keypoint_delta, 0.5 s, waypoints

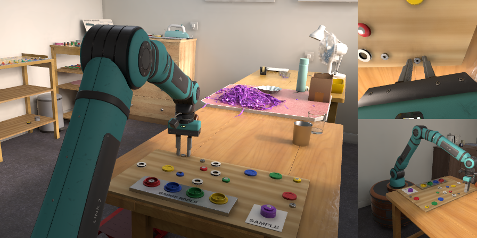R 30 482 1193, 0 100 0, -97 0 23, 27. Camera 508, 1 29 96, 100 -3 0

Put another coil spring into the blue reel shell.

R500494500485500503516500495
